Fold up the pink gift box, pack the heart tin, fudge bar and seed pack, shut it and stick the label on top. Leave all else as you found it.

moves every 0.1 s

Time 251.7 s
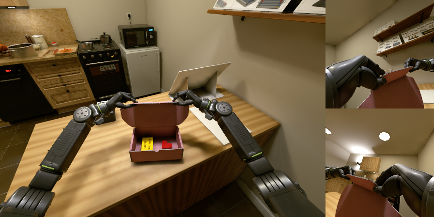C539 R517589369411542517471420552000t515532604i519543604m506543606r492536547l482535543e585606284 L471588366586543528478580444000t514469604i522458606m505458604r491464547l482465543e413606272 E496539

R498516494518499501500t496519491i498493497 L502516496518501502500t496482492i493514494m500509495
R498515493517499501500 L501515495517501502500i495511495
R499515494516500501500 L500515495517500501500
R499517495516500501500e486510495 L499518496516500501500t503481493i498509496m502513493
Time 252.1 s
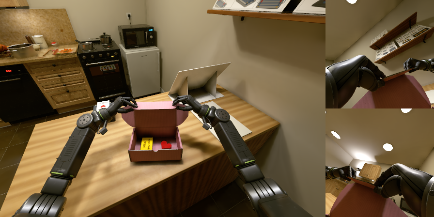C539 R516593368410536525473410534000t513532604i519542604m507545606r492536547l482535543e578612281 L471592365585537537477590463000t508471604i519461604m501456605r491464547l482465543e420612271 E496539

R498517496514500500500t499520491i500495498m497485492e488508497 L499518497514500501500
R498513498510499500500 L500514498509500501500
R498509499504499499500 L500508499504500501500m498513493
Rt502519492i499497499m497482491
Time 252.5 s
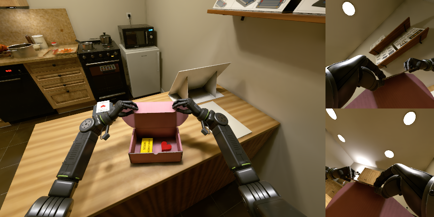C539 R517595367410532530474406522000t510532604i520542604m507547607r492536547l482535543e575614280 L471595364585532541477594474000t508469603i518459605m507454606r491464547l482465543e425615270 E496539

Lt505482493m497513492
R498504499
Rt505519492m498480489 Lt508483493i499509496m498516490
Rt504513495i499498499m499486493 Lt506488496i499507497m499513493
Rt501504499i500499500m500496499 L499503499499500501500t501496499i499502499m500504498
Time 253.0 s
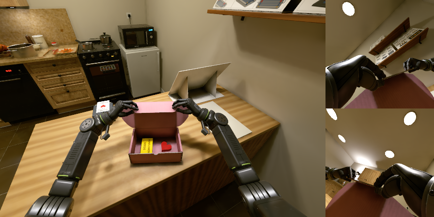C539 R516595367410532529474406522000t509532604i519542604m506548607r492536547l482535543e575614280 L471595364585532541477594474000t508469603i519459605m506454606r491464547l482465543e425614270 E496539

Rt499499500i500501500m500501500 Lt499501500i499499500m499499500
Rt500499500i500501500m500501500 L499502499t500501500i500499500m500499500
Rt500498500i500502500m500501500 Lt500502500i500499500m500498500
Rt500497500i500503500m499501500 Lt500502500i499498500m500498500
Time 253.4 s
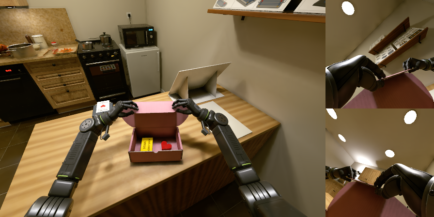C540 R516596367410533529473406523004t508530604i519544605m505551607r492536547l482535543e575614279 L471596364585533541476594474004t507471603i519457606m505451606r491464547l482465543e424614270 E496539

Rt501494500i500508500m500506499r500500501l500500501 Lt501506500i499493500m500494500r500500501l500500501
Rt503495500i501510500m500506498r500499503 Lt503506500i500485500m499493499l500501503
Ri500510500m500505497l500499504 Lt504503501i501486499m500495499r500502505l501502505
Rt503498501i500508501r500498505l500499503 Lt504500501i501490499m500499500r500501503
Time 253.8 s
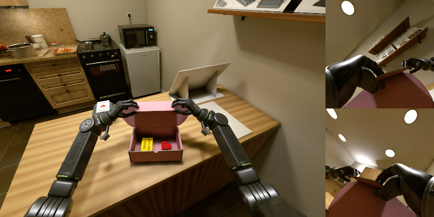C540 R516596367410533529473407523018t511525604i520555605m505558606r492535549l482534545e576614279 L471596364585533541476593473020t509476604i518444605m505444605r491465549l482467545e424614269 E496539

Rm500499498r500500504 Lt503499501i501500500m500501500r501502504
Rt501500500r500500503l501499503 Li501504500m500502500r501501503l500500502
Ri500497500m500496500r500500502 Lt501500500m500503499l500500502
Ri500496500m500496500r500500502 Lr500500502
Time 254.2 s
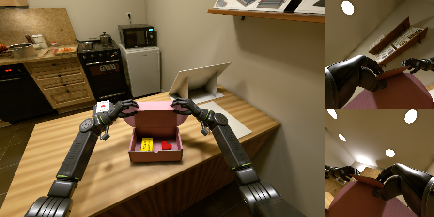C540 R516596367410533529473407523021t512524604i520558605m505559604r492534554l482533549e576614279 L471596364585533541476593474019t512476605i520444605m505443606r492467554l482467549e424614269 E496539

Rm500495500l500500501 Li500501500m500504499l500500501
Ri500497500m500495500r500500501l500500501
Rm500495499r500499501 Lr500500501
R502500498t500495500i500503499m500500499 L498499498t500504500i500496500m499499500
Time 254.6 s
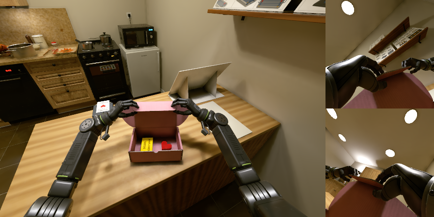C540 R516596367410533529473407523018t512525604i520555606m506556605r492534555l482533550e576614279 L471596364585533541476593473018t512476604i520445605m506445605r492467555l482467550e424614269 E496539

R511498494498500500500t500491500i500508499m500505499 L490498493498500500500t500509500i500492500m499492500
R521497490496500500500i500508500m500506500 L480496487496500500500m499491500
R529496487494501500500i500506500m499505499 L474496483494500500500m500493499
R531496487492501501500 L472495483492499498500m500496499e475498483
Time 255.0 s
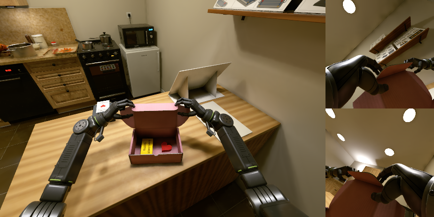C540 R522596364410535528473408527034t512516604i520564605m506564605r492534556l482533550e580615276 L466595360585535539476592470034t512484605i520437605m505436605r492467555l482467550e420615266 E496539

R531498489487503502500i500501500m499501500 L471498485487497496500m501500500
R531499491482504503500i500499500m500499501 L470499488483495494500
R531501492479506504500 L470501488480494493500
R531501492478506505500e532491481 L470501489479494493500m500501500
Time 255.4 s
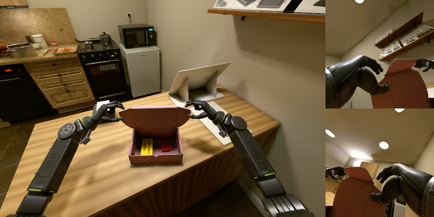C540 R533595361411537525477414546035t512516604i520564605m505564605r492534556l482533550e590614270 L455595356585537537483586452035t512485604i520437605m506436605r492467555l482467550e410614258 E496539

R531501493478506505500 L470501489479494493500
R529501494478506504500 L472501491479494493500
R523503498479507503500 L478503495479493494500
R516504502479508502500 L484503500479492495500
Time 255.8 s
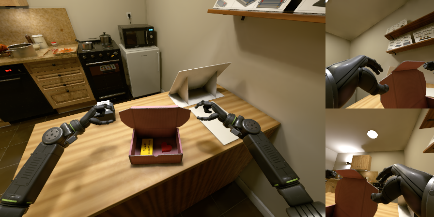C540 R543596359411539522486429569035t512516604i520563605m505563605r492534556l482533550e602609264 L446596353586539534495571430035t512485604i520437605m506436605r492467555l482467550e400609251 E496539

R509504506478508501500 L490504505479492496500
R506504509478508500500 L493504508478492497500e473467503
R504504510478507499500 L495504509478493498500e473462507
R504504510478507499500 L495504509478492498500
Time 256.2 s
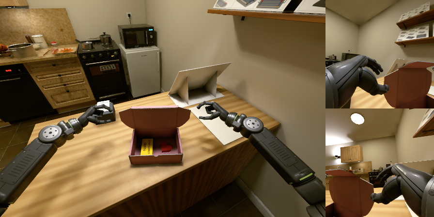C540 R546599362412544519493450586035t512516604i520563605m505563605r492534556l482533550e610599265 L443598356585544530504550414035t512485604i520437605m506436605r492467555l482467550e391599251 E496539

R504504509478508499500 L495505508478492498500
R504504509478508499500 L495504508478492498500
R504504509478508499500 L494504508478492498500
R505504510478508500500e507466516 L494504509478492498500
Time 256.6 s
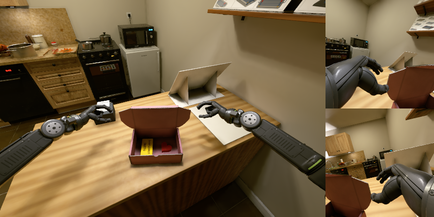C540 R547600366414549514501475597035t512516604i520563605m505563605r492534556l482533550e616586270 L441600359583549525514525404035t512485604i520437605m506436605r492467555l482467550e385586255 E496539

R505504510478509499500e503472515 L493504509478491498500
R505504509480508499500e499479515 L494504509480492498500
R503502506486506499500 L496502506486494499500
hold
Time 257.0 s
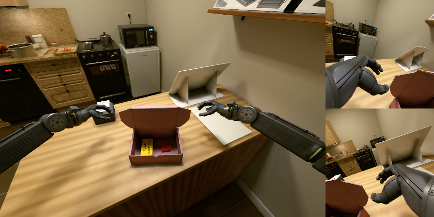C540 R548602369415552510510498599035t512516604i520563605m505563605r492534556l482533550e617578274 L439602362582553521523502403035t512485604i520437605m506436605r492467555l482467550e384579259 E496539

hold
L500499498
hold
hold
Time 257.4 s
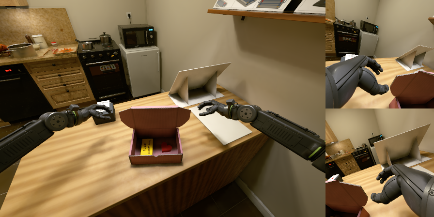C540 R549602369416553510511500599035t512516604i520563605m505563605r492534556l482533550e617577274 L439602362582553520524500403035t512485604i520437605m506436605r492467555l482467550e384579259 E496539

R498500498 L502500500
R489500495500501500500 L511500501500502500500
R478500493500502500500 L522500503
R470499492 L529500503500502500500
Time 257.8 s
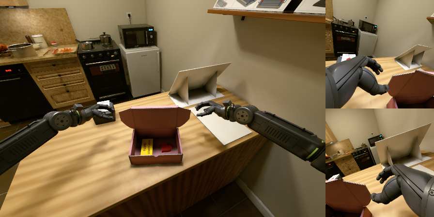C540 R544603368416553511513500599035t512516604i520563605m505563605r492534556l482533550e616577275 L444602363582553519522500403035t512485604i520437605m506436605r492467555l482467550e385579261 E496539

R467499494 L532499502
R467499496 L532499501501501500500
R469499497 L531499500
R478499498 L521499500e507501510
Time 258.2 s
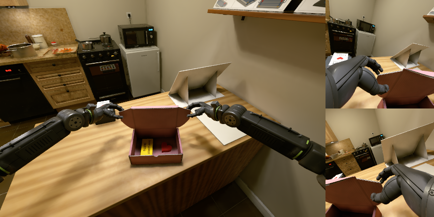C540 R533603367416553511513500599035t512516604i520563605m505563605r492534556l482533550e613580278 L455602364583553518521500402035t512485604i520437605m506436605r492467555l482467550e388581265 E496539

L511498499
hold
R499499498
hold
L500500499
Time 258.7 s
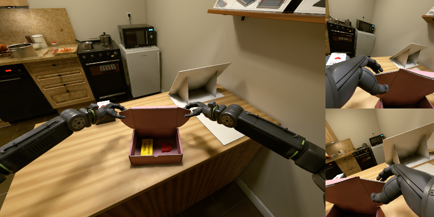C540 R531603367416553511513500599035t512516604i520563605m505563605r492534556l482533550e612581280 L456602364583553518521500402035t512485604i520437605m506436605r492467555l482467550e389581266 E496539

hold
hold
hold
L501500498
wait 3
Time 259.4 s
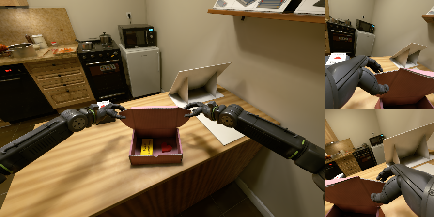C540 R531603367416553511513500599035t512516604i520563605m505563605r492534556l482533550e612581279 L456602364583553518521500402035t512485604i520437605m506436605r492467555l482467550e389581266 E496539

Rt500502500i500498500m500497500 Lt500497500i500502500m500502500
Rt500504500i500496500m500495500 Lt500495500i500504500m500505500
Rt500504500i500496500m500495500 Lt500495500i500504500
Rt500504500i500496500m500495500 Lt500495500i500504500m500505500
Rt500504500i500496500m500495500 Lt500496500i500504500m500505500
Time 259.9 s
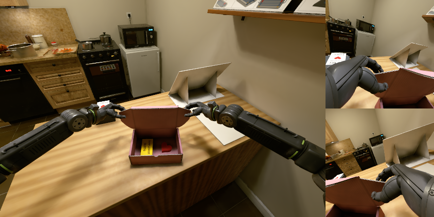C540 R531603367416553511513500599026t512520604i520559605m505558605r492534556l482533550e612581279 L456602364583553518521500402025t512479605i520441605m505441605r492467555l482467550e389581266 E496539

Ri500496500m500495500 Lt500496500i500504500m500505500
Rt500504500i500496500m500495500 Lt500496500i500504500m500505500
Rt500504500i500496500m500495500 Lt500496500i500504500m500505500
Rt500504500i500496500m500495500 Lt500496500i500504500m500505500
